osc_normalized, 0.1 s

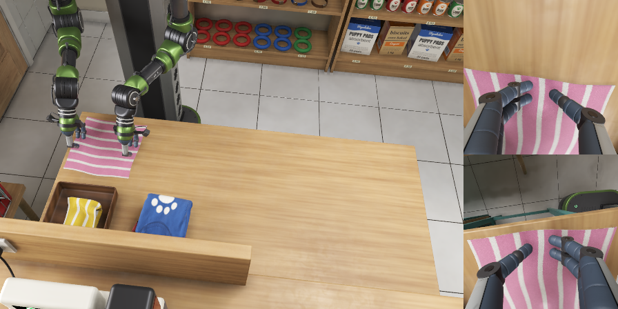R 462 -101 23, -4 1 -100, -100 -2 4, 25, tips 0 -22 146, 12 21 147, -12 21 147. L 460 106 21, -4 -1 -100, 100 2 -4, 25, tips 0 22 146, 12 -21 147, -12 -21 147. Base. Camera 1303 588 1356, -55 -6 -83, -17 99 4

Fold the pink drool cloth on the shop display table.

[-0.002, -0.001, -0.007, 0.000, 0.000, 0.000, 0.60, 0.000, 0.000, 0.000, 0.000, 0.000, 0.000, 0.000, 0.000, 0.000, -0.001, 0.000, -0.009, 0.000, 0.000, 0.000, 0.59, 0.000, 0.000, 0.000, 0.000, 0.000, 0.000, 0.000, 0.000, 0.000, 0.000, 0.000, 0.000]
